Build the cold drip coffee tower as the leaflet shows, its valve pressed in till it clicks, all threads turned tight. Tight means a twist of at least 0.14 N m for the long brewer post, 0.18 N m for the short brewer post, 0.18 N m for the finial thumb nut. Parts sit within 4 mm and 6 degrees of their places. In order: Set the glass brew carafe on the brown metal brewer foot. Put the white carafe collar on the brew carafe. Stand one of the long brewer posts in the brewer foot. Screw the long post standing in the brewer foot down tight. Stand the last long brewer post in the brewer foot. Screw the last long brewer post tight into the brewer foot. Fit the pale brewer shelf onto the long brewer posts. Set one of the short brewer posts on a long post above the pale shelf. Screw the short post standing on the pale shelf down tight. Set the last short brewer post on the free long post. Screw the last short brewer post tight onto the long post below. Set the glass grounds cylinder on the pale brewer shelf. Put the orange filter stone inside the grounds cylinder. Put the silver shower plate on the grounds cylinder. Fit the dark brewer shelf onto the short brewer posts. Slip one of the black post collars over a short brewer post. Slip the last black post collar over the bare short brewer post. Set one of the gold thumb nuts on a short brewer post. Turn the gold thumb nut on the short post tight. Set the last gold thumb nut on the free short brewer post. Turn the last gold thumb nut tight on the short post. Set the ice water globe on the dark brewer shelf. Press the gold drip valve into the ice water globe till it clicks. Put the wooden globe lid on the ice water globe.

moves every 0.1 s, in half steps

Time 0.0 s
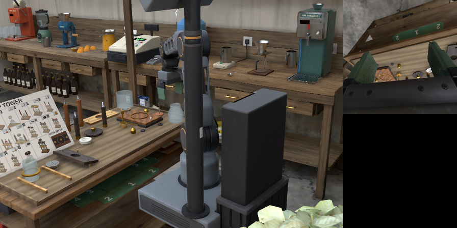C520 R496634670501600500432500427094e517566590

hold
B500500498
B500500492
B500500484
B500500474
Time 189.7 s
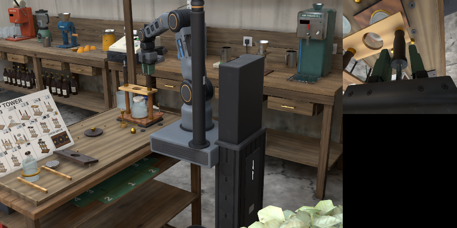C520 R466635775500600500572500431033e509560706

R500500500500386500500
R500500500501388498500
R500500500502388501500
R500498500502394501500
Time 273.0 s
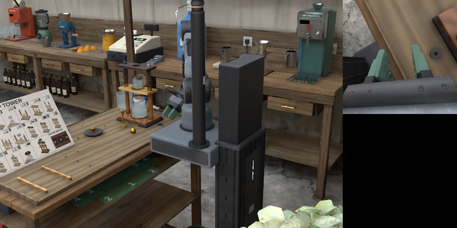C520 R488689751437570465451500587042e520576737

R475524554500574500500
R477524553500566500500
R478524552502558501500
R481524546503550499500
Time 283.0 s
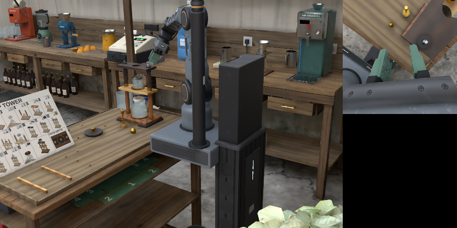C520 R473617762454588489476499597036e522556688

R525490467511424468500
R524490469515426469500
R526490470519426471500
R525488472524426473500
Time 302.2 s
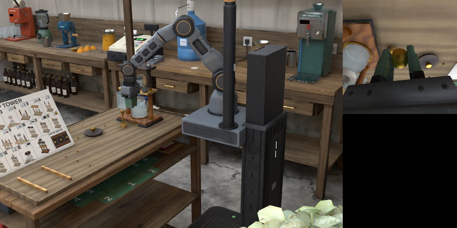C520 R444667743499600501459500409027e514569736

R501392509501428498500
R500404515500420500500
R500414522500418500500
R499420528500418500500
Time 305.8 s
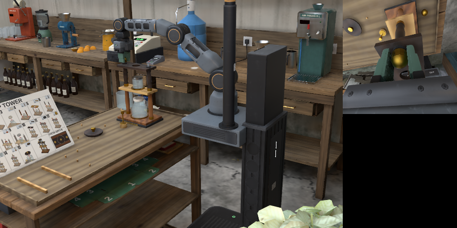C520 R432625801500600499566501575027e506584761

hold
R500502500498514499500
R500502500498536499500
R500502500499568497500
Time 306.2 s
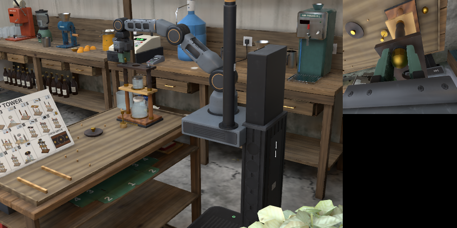C520 R432625801500600499574501567027e506584761

R500502500499596497500
R500502500499608497500
R500502500501612498500
R500502500500612496500
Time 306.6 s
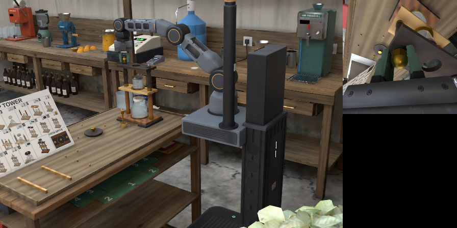C520 R432625801500600499600500498027e506584761

R500502500500612496500
R502502501500612496500
R502502501499612497500
R502502501499612497500
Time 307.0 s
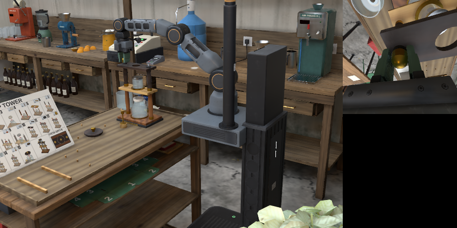C520 R432625801499600499567500426027e506584761

R503502499498612495500
R503502499498612495500
R503500499497612497500
R503500499499612497500
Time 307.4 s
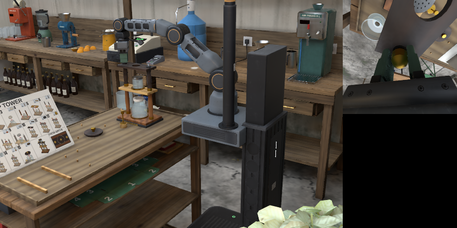C520 R432625801500600499492499400027e506584761

R501500498499612497500
R501500498499612497500
R503500499499612497500
R503500499499612497500
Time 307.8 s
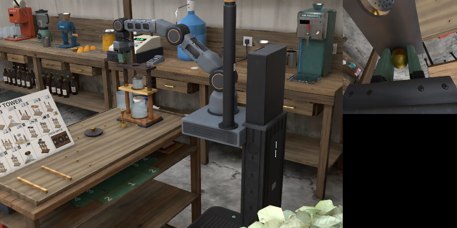C520 R432625801500600499421500438027e506584761

R503500499499612497500
R501500498499612497500
R501500498499612497500
R501500498499612497500
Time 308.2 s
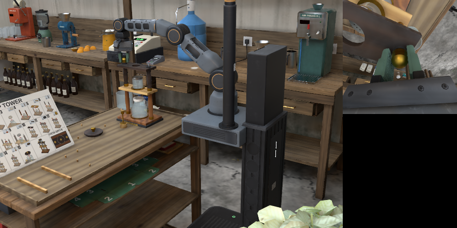C520 R432625801500600499401500516027e506584761

R501500498499612497500
R501500498499612497500
R501500498499612497500
R501500498498610495500
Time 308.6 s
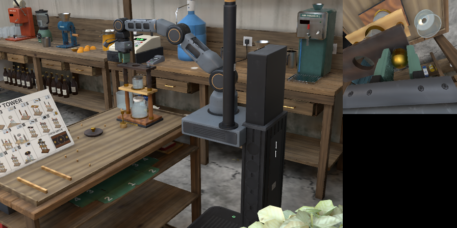C520 R432625801499600499436500577027e506583760

R501500498497612497500
R500500500497612497500
R500500500499604497500
R500500500498566499500
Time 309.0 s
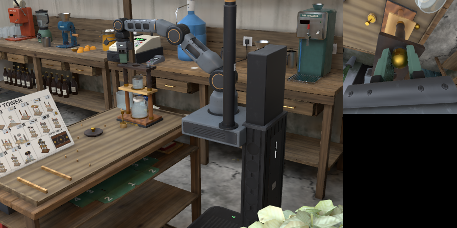C520 R432625801500600499520501598027e506584761

R500500500498526499500
hold
hold
R500500500500500500510
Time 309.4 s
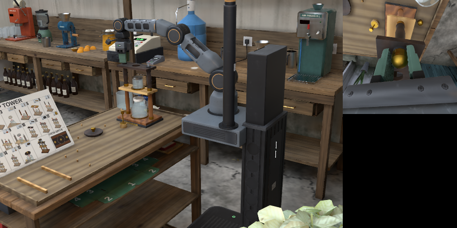C520 R432625801500600499531501595027e506584761

R500500500502498501508
R500500500502488501500
R500500500502472501500
R500500500502438501500
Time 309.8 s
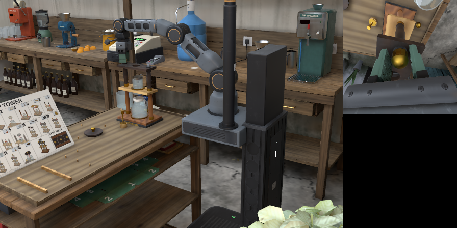C520 R432625801500600500516500599035e506583760

R500500500500406500500
R500500500500392500500
R499500502500388500500
R500498500500386500500
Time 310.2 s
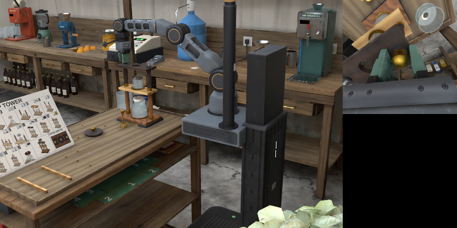C520 R432625801500600500441500581035e506583760

R500500500500386500500
R500500500500388500500
R500500500500388500500
R500500500502388501500
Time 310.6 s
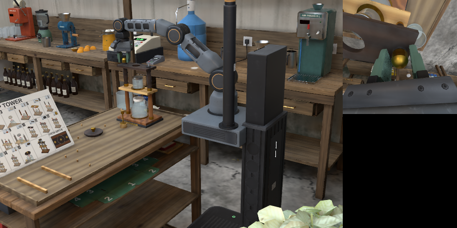C520 R432625801500600500401500512035e506584760

R502500501500386500500
R502500501500386500500
R500500500500386500500
R500500500500388500500
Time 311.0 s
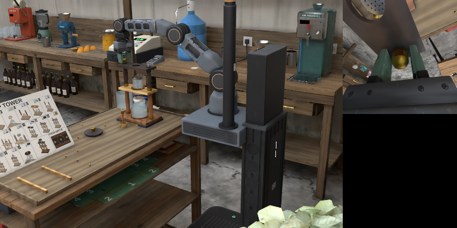C520 R432625801500600500424500435035e506583760

R500498500500388500500
R500500500500386500500
R500500500500386500500
R500500500500388500500
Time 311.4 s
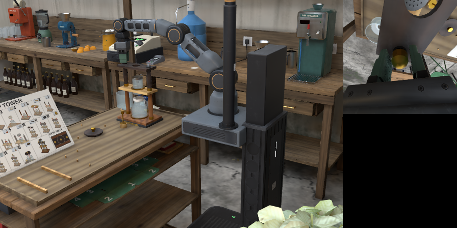C520 R432625801500600500497500400035e506583760

R500500500500388500500
R500500500502386501500
R500500500502386501500
R500500500500388500500
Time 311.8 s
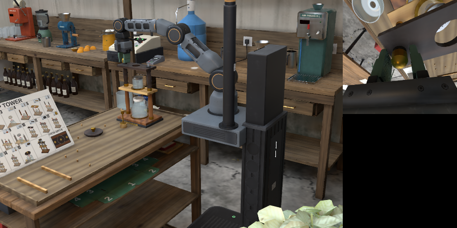C520 R432625801500600501572500430035e506583760

R500500500500388500500
R500500500500388500500
R500498500500386500500
R500500500500386500500
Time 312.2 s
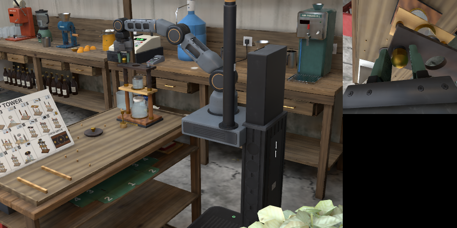C520 R432625801500600500600500506035e506583760

R500500500500386500500
R502500501500388500500
R500500500500396500500
R500500500500432500500
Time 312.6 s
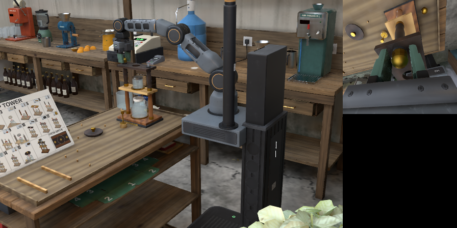C520 R432625801500600500568500573035e506583760

R500500500
hold
hold
R500500500499500502465
R500502500499502502500
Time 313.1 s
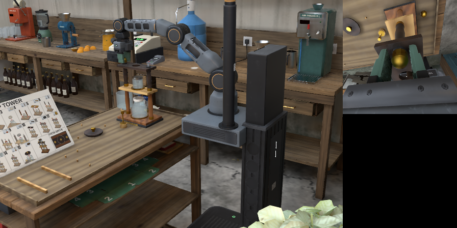C520 R432625801500600500564500577035e506583760

R500500500500512500500
R500500500500528500500
R500500500500560500500
R499500502500592500500
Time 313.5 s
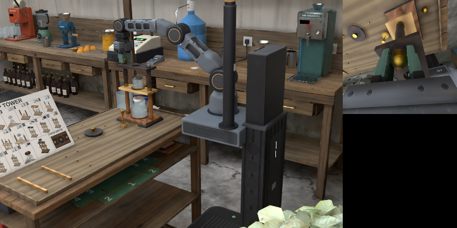C520 R432625801500600500580500560027e506583760

R500500500500610500500
R500500500500614500500
R500500500498614499500
R500500500498614499500
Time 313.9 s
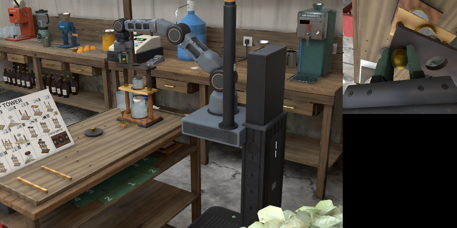C520 R432625801500600500599500483027e506583760

R500500500498612499500
R502500501498612499500
R502500501498614499500
R502500501498614499500
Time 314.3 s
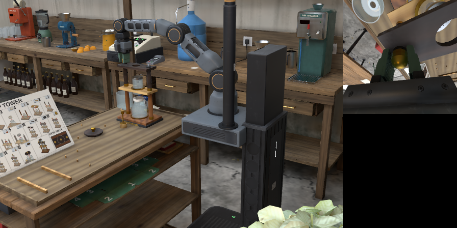C520 R432625801500600501563501422027e506583760

R502500501498614499500
R503500499498612499500
R503498499498612499500
R503498499497614501500
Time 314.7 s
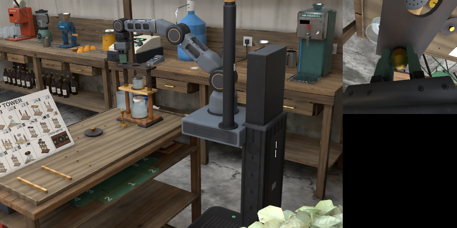C520 R432625801500600501475501403027e506583760

R501498498497614501500
R501498498497612501500
R501498498497612501500
R501498498497614501500
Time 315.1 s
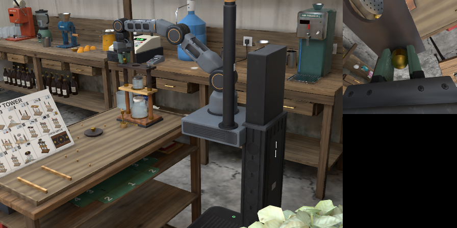C520 R432625801500600501417501444027e506583760

R501498498499614502500
R501498498499614502500
R501498498499614502500
R501498498499612502500
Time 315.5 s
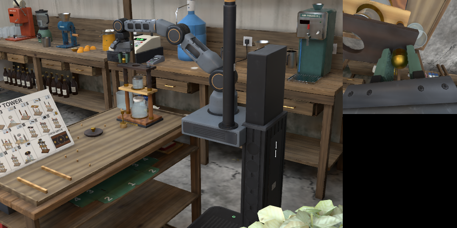C520 R432625801501600501406500534027e506583760

R500498500499612502500
R500498500499614502500
R500498500499614502500
R500498500499612502500
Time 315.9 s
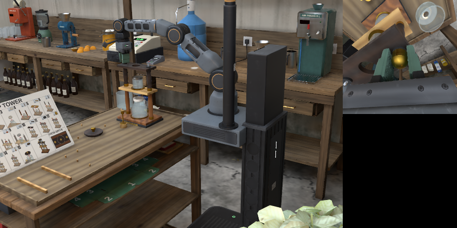C520 R432625801501600500461500592027e506583760

R498498499499612502500
R498498499500606500500
R498498499500568500500
R500498500499526502500
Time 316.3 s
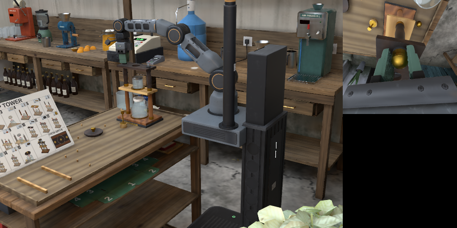C520 R432625801500600500529500596027e506583760

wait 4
R500496500
hold
hold
R500496500500500500510
R500496500500498500508
R500496500500488500500
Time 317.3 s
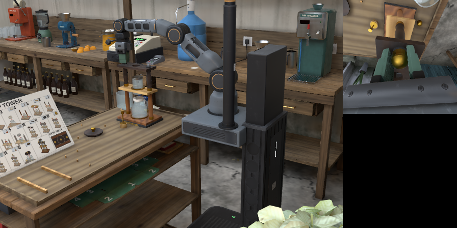C520 R432625801500600500531500595027e506583760

R500496500499474502500
R500500500500440500500
R499502502500406500500
R500502500500390500500
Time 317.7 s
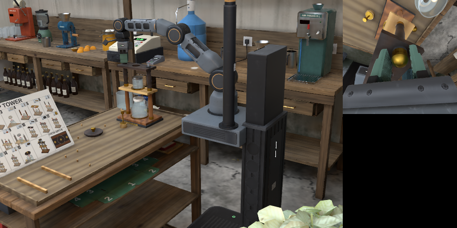C520 R432625801500600500489500599035e506583760

R500500500500388500500
R500498500502386501500
R500500500502386501500
R500500500500388500500
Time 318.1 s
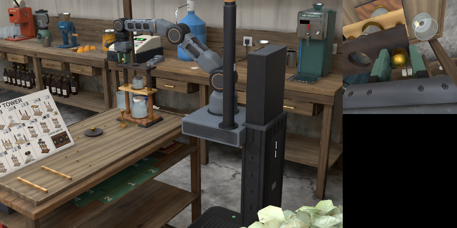C520 R432625801500600501419499559035e506583760

R500500500500388500500
R500500500500386500500
R502500501500386500500
R500500500500386500500
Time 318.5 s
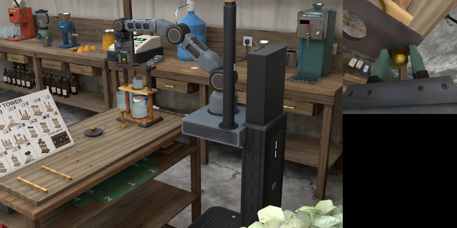C520 R432625801500600500402500480035e506583760

R500500500502388501500
R500500500502388501500
R500500500500386500500
R500500500500386500500
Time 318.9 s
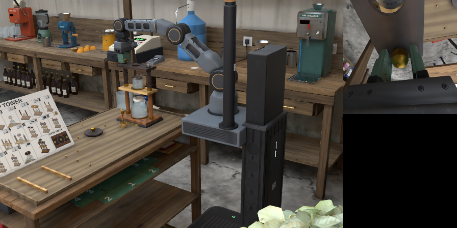C520 R432625801500600500448500414035e506583760

R500500500500388500500
R503498499502388501500
R500500500502386501500
R500500500500386500500
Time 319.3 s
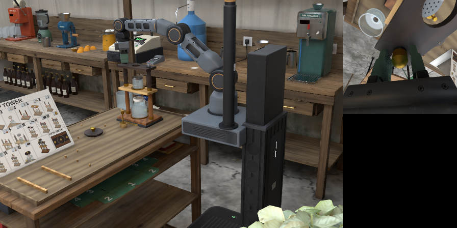C520 R432625801500600500518500402035e506583760

R500500500500388500500
R500500500502388501500
R500500500502386501500
R500500500500386500500
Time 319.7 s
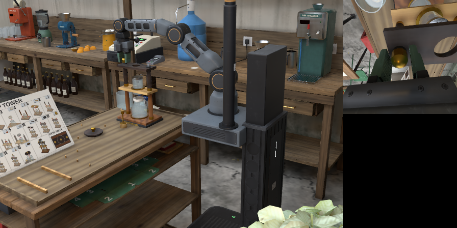C520 R432625801500600500590500456035e506583760

R499500502500386500500
R499500502502388501500
R500500500502388501500
R501500498500386500500
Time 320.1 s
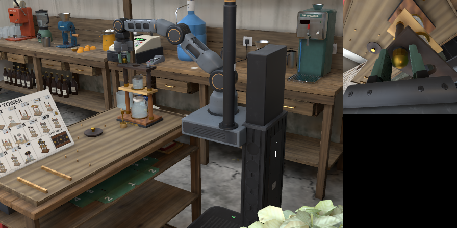C520 R432625801500600500593500536035e506583760

R500500500500394500500
R500500500500434500500
R500500500500474500500
hold
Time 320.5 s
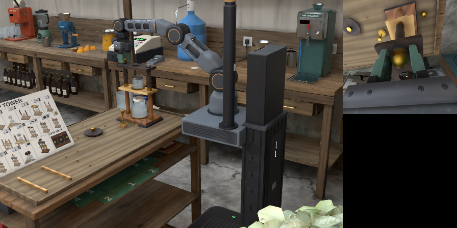C520 R432625801500600500564500577035e506583760

hold
hold
hold
R502500501
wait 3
R500502500500500500465
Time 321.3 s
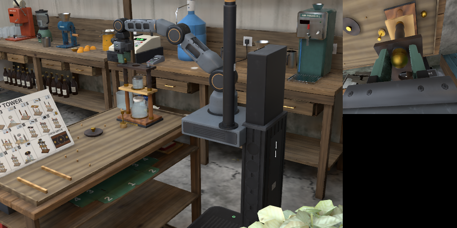C520 R432625801500600500564500577035e506583760

R500502500500502500500
R500502500500512500500
R500500500500528500500
R500500500500560500500
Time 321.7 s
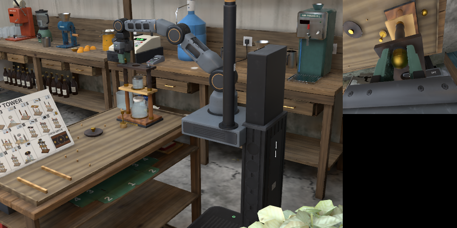C520 R432625801500600500571500570027e506583760

R500500500500592500500
R500500500500610500500
R500500500500614500500
R500500500500614500500
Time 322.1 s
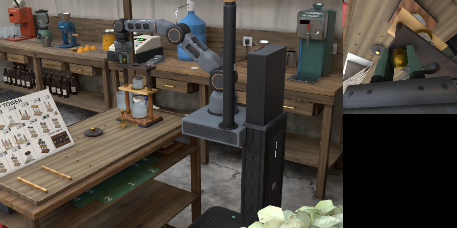C520 R432625801500600500600500504027e506583760

R502500501500614500500
R502500501498614499500
R502500501498612499500
R502500501500612500500
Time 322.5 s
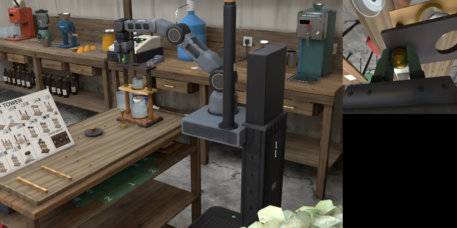C520 R432625801500600500571500429027e506583760

R502500501500614500500
R502500501498614499500
R502500501498614499500
R503500499498614499500
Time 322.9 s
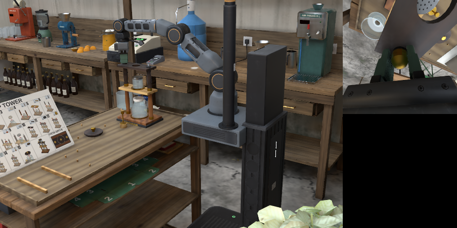C520 R432625801500600501495501400027e506583760

R503498499498614499500
R503498499497612501500
R503498499499612502500
R501498498497612501500
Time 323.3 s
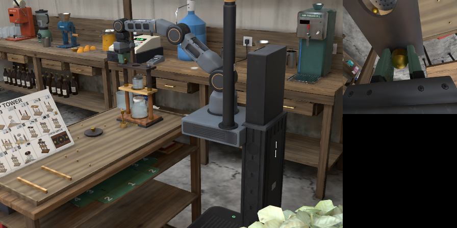C520 R432625801500600501424501436027e506583760

R501498498497614501500
R501498498497614501500
R501498498500614500500
R501498498499612502500
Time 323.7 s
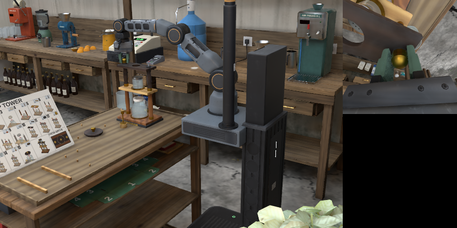C520 R432626801500600501400500503027e506583760

R502498501499612502500
R500498500499614502500
R500498500500614500500
R500498500500612500500
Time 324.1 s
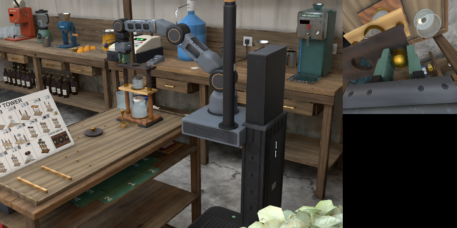C520 R432626801500600500443500582027e506583760

R500498500499612502500
R500498500499614502500
R500498500500606500500
R500498500500568500500
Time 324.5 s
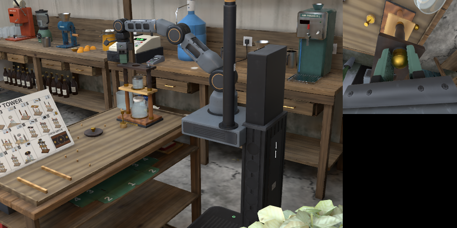C520 R432626801500600501520499598027e506583760

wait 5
R500496500
hold
hold
R500496500500500500510
R500496500500498500508
